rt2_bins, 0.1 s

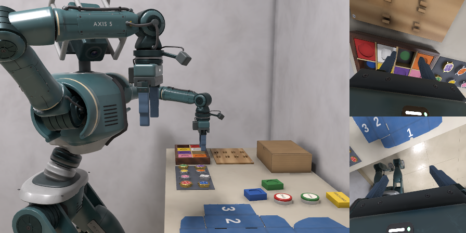R 306 -326 1114, 0 0 -100, 0 -100 0, 110. L 398 422 858, 0 0 -100, 15 -99 0, 59. Base. Camera 463 -1136 1246, -12 98 -16, 99 12 -1

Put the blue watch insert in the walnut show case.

0 128 128 128 128 128 128 0 135 111 128 128 128 130 119 128 128 128
